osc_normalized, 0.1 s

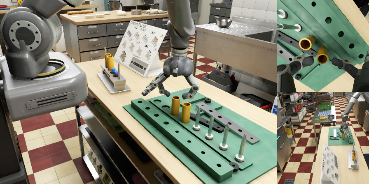R 550 13 938, 0 0 -100, -65 76 0, 47, tips 0 -36 158, 30 125 157, 0 34 160, -30 124 157. Base. Camera -19 -650 1375, 46 78 -44, 86 -51 0

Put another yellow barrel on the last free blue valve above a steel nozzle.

[-0.001, 0.000, -0.041, 0.000, 0.000, 0.000, 0.38, 0.000, 0.000, 0.000, 0.000, 0.000, 0.000, 0.000, 0.000, 0.000, 0.000, 0.000, 0.000, 0.000, 0.000, 0.000]
